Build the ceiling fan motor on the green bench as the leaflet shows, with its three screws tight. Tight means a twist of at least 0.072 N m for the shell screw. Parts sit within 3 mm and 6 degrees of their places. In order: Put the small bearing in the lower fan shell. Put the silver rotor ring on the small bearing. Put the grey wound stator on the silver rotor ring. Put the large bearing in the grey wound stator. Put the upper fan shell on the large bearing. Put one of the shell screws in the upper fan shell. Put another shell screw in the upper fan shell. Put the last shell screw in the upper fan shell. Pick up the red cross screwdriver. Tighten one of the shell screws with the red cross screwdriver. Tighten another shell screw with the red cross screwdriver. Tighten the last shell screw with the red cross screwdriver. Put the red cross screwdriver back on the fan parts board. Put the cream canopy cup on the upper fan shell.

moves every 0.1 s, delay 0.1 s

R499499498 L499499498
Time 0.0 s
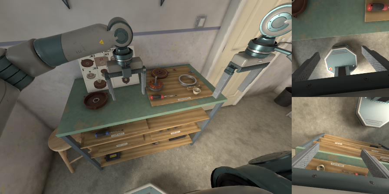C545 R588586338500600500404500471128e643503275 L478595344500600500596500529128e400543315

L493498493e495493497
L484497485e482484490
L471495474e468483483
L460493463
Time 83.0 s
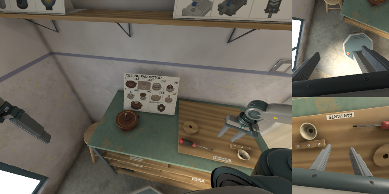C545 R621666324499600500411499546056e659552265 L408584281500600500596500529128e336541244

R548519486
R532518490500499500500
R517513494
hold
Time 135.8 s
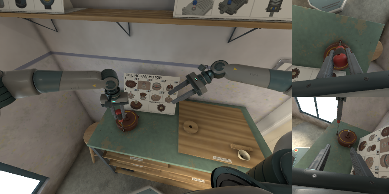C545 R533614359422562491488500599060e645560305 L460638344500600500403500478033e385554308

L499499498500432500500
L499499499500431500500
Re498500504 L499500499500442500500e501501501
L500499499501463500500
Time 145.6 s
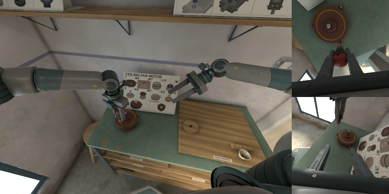C545 R533613359422562491488500599060e645559305 L460640344500600500588500453033e386550309

L499497499500440500500e502496501
L499498499501432500500
L499498499501429500500
L499499499501428500500
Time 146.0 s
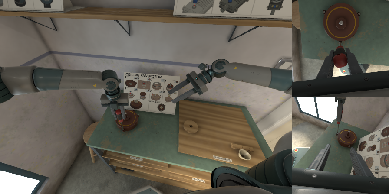C545 R533613359422562491488500599060e645559305 L460639344500600500599500516033e386550309

L499499499500428499500
L498499499500428499500
L498499499500429499500e500499500
L498499498500429500500
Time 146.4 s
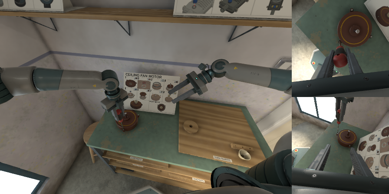C545 R533613359422562491488500599060e645559305 L460639344500600500556500583033e386550308

L498499498500428500500
L499499498500428500500
L499499498500428500500
L499499498501428500500
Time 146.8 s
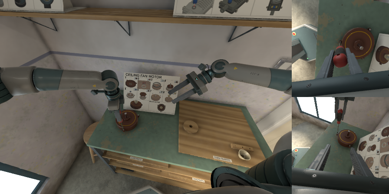C545 R533614359422562491488500599060e645559305 L460640344500600500479500598033e385550308

L499499497501428500500e502498501
L499499497501428500500
L499499497500429500500
L499499498500429500500
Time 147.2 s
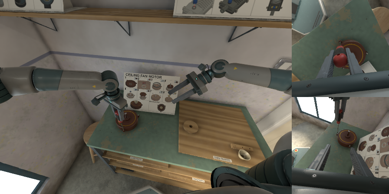C545 R533614359422562491488500599060e645559305 L460640344500600500414500551033e385550308

L500499498500428500500
L500499498500428500500e502498501
L500499498500428500500
L500499498500428500500
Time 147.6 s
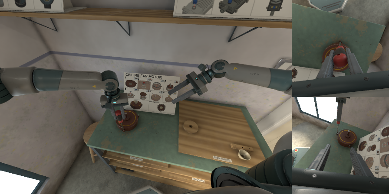C545 R533614359422562491488500599060e645559305 L460640343500600500404500473033e385550308

L501498498500428500500
L500499498501432500500
L500503498501451500500
L500506498500473500500
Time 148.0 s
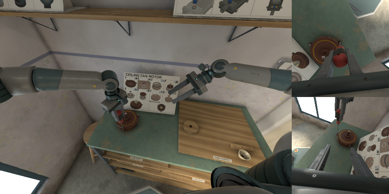C545 R533614359422562491488500599060e645559305 L460640343500600500452500413033e385550308

L500506499
hold
hold
L499504498
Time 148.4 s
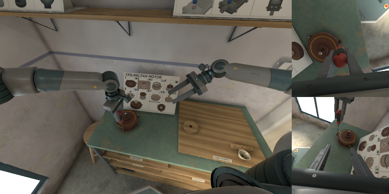C545 R533614359422562491488500599060e645559306 L460641344500600500466500406033e386550309

hold
hold
L499504498500523500500
L499504498500546500500e502501501
L498504498500564500500
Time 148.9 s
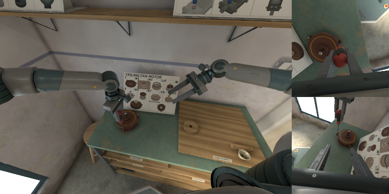C545 R533614359422562491488500599060e645559306 L460641344500600500462500408033e386551309

L498504498500570500500
L498503498500572500500
L498503499500573500500
L498503499500573500500e501503501
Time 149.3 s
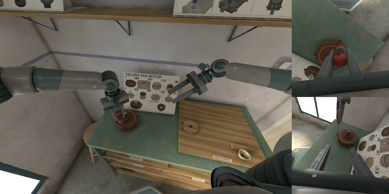C545 R533613360422562491488500599060e644559306 L460640344500600500410500457033e386550309

L498503499499573500500
L499503499500573500500
L499503499500573500500
L499503499500573500500e502502501
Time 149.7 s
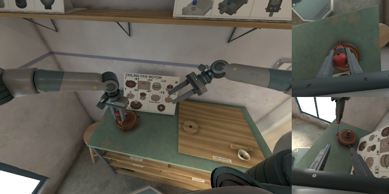C545 R533614359422562491488500599060e645559306 L459642344500600500407500536033e385551309

L499503499499573500500
L499503499499573500500
L500503499500573500500
L500503499500573500500e503503502
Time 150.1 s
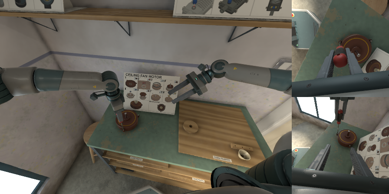C545 R533614359422562491488500599060e645559306 L459641344500600500462500593033e386550309

L500503498500573500500
L500504498500573500500
L500504498500573500500
L500504498500573500500
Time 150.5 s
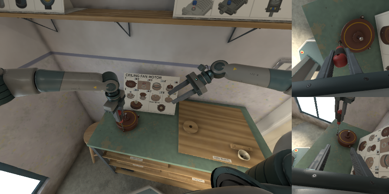C545 R533614359422562491488500599060e645559306 L460642344500600500541500591033e386551309

L500504498500573500500e502502501
L500504498500573500500e504500502
L500504498500573500500
L500504497500573500500
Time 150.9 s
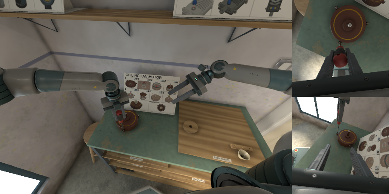C545 R533614359422562491488500599060e644559306 L460641344500600500595500532033e386551309

L500503497500570500500
L500500497500551500500
L499497498500525500500
L499496498500489500500
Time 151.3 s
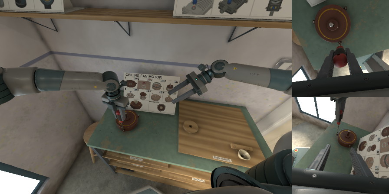C545 R533614359422562491488500599060e645559306 L460641344500600500591500459033e386550309

L499496499500459500500
L499497499500440500500e502497501
L499498499500432500500
L499498499500429500500
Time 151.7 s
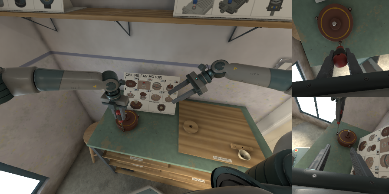C545 R533614359422562491488500599060e645559305 L460640344500600500599500486033e386550309

L499499499500429500500
L499499499501428500500
L498499499501428500500e500500500
L498499498501428500500
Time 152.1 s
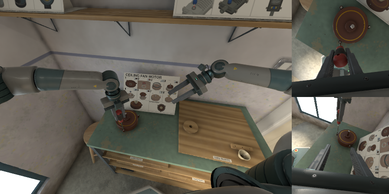C545 R533614359422562491488500599060e645559305 L460640344500600500579500562033e386550309

L498499498500429500500e500498500
L499499498500429499500
L499499499500428500500
L499499498501428500500e500499500
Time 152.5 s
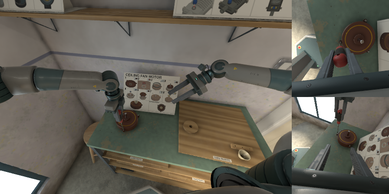C545 R533614359422562491488500599060e645559305 L460640344500600500509500600033e386549309

L498499498501428500500
L499498497501428500500
L499498497500428500500e500499500
L499499497500428500500
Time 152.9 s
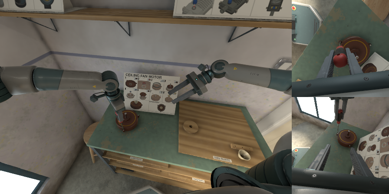C545 R533614359422562491488500599060e645559305 L459640344500600500434500575033e386549308

L499499498500428500500
L500499498500428500500e502498501
L500499498500429500500
L500499498501429500500
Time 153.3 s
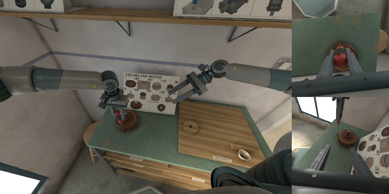C545 R533614359422562491488500599060e645559305 L459640343500600500400500503033e386549308

L500499498501429500500
L501499498501428500500e502498501
L501500498500432500500
L500503499500450500500
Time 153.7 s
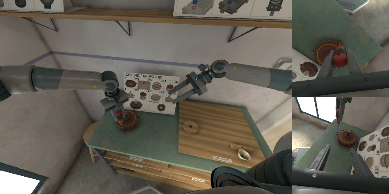C545 R533614359422562491488500599060e645559305 L460640343500600500429500430033e386548308

L500506499
L499506499
hold
hold
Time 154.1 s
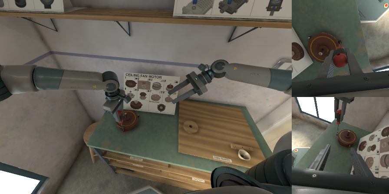C545 R533614359422562491488500599060e645559306 L460641344500600500465500406033e386548309

hold
L499504498500523500500
L498504498500546500500
L498504498500564500500e500502500
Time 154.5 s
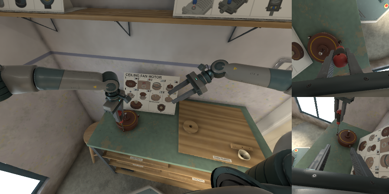C545 R533614359422562491488500599060e644559306 L460641344500600500462500408033e386548309

L498504498500570500500
L498504499500572500500
L498504499500573500500
L498504499499573500500
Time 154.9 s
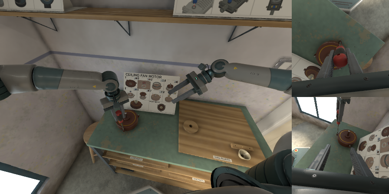C545 R533613360422562491488500599060e645559306 L460640344500600500410500457033e386547309

L498504499500573500500e501504501
L499504499500573500500e501502501
L499504499500573500500
L499504499500573500500
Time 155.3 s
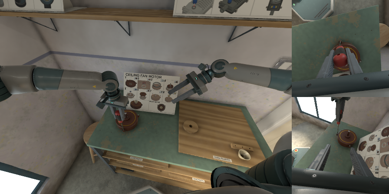C545 R533614359422562491488500599060e645559306 L459641344500600500407500536033e386548309

L499504499500573500500
L500504499500573500500
L500504499500573500500
L500504499500573500500e503503502
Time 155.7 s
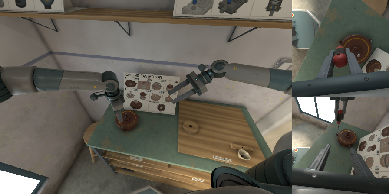C545 R533614359422562491488500599060e644559306 L459641344500600500462500593033e386549309

L500504499500573500500e504501502
L500504499500573500500
L500504498500573500500
L500504498500573500500
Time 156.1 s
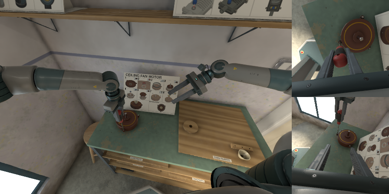C545 R533614360422562491488500599060e645559306 L460641345500600500541500591033e386549309

L500504498500573500500
L500504498500573500500e501502501
L500504497500573500500
L500504497500573500500
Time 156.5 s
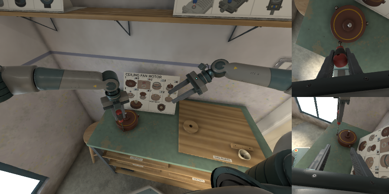C545 R533613359422562491488500599060e645559306 L460641345500600500595500532033e386549309

L500503497500570500500
L500500497500551500500
L499497498500525500500
L499496498500489500500
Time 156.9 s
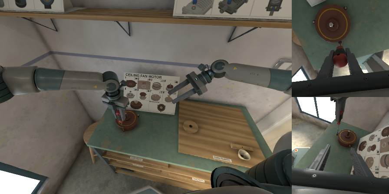C545 R533614359422562491488500599060e644559306 L460641344500600500591500459033e386549309

L499496499500460500500e502498501
L499496499500440500500e502497501
L499498499500432500500e502497501
L499499499500429500500
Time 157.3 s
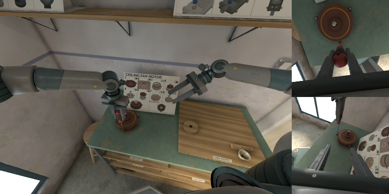C545 R533614359422562491488500599060e645559305 L460640344500600500599500486033e386549309

L499499499500429500500
L498499499501428500500
L498499499501428500500e500499500
L498499499501428500500
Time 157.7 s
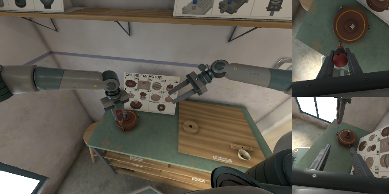C545 R533614359422562491488500599060e645559305 L460640344500600500579501562033e387548309

L499499498500428499500
L499499498500428499500e500500500
L499499498500428499500
L498499498501429500500
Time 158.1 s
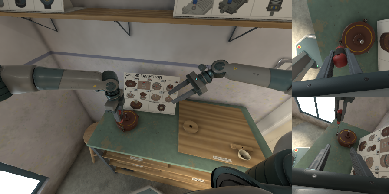C545 R533614359422562491488500599060e645559305 L460640344500600500509500600033e386548309

L499499498500429500500e502498501
L499499497500429500500
L499499497500428500500
L499499497500428500500
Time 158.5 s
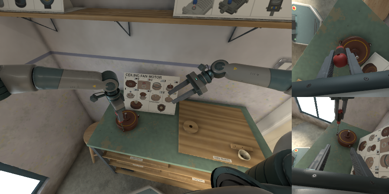C545 R533614359422562491488500599060e645559305 L460641344500600500434500575033e386547309

L499499498500428500500e503496501
L500499498500428500500
L500499498500428500500
L501498498500428500500
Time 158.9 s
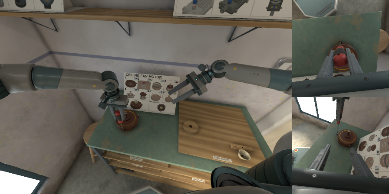C545 R533614359422562491488500599060e645559305 L459640344500600500400500503033e386546308

L500499498500428500500
L500499498500428500500
L500500498500432500500e504498502
L500503498500451500500
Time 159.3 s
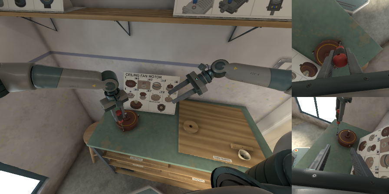C545 R533614359422562491488500599060e645559305 L460640343500600500429500429033e386546308

L500506498
L500506498500490500500
hold
hold
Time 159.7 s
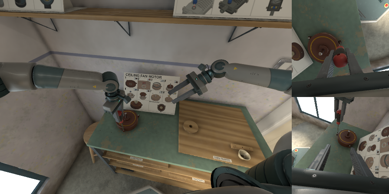C545 R533614359422562491488500599060e645559306 L460641344500600500465500406033e387545309

hold
L499504498499523500500
L498504498499546500500
L498504498500564500500
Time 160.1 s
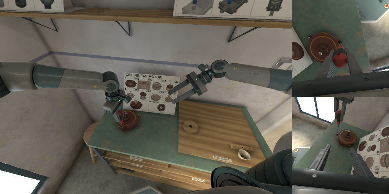C545 R533614359422562491488500599060e645559306 L460641344500600500462500408033e387545309

L498504498500570500500
L498504498500572500500e499505500
L498504499499573500500e501504501
L498504499499573500500e499504500
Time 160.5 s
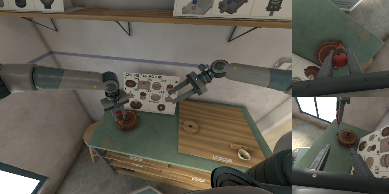C545 R533614359422562491488500599060e645559306 L460641344499600500410500457033e387546309

L498504500499573500500e501504501
L498504499500573500500
L499504499500573500500
L499504499500573500500
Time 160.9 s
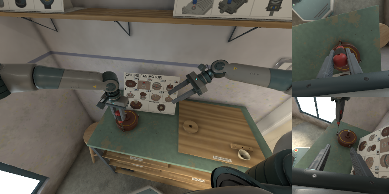C545 R533614359422562491488500599060e644559306 L459641344500600500407500536033e387546309

L499504499500573500500
L499504500499573500500
L499504499499573500500e501504501
L500504499500573500500e501504501
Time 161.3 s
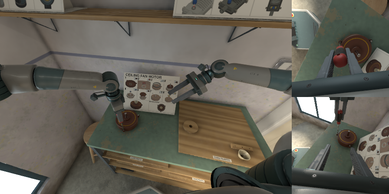C545 R533614359422562491488500599060e644559306 L460641344500600500462500593033e386548309

L500504498500573500500e501504501
L500504498500573500500e501505501
L500504498500573500500e501506501
L500504498500573500500e501505501
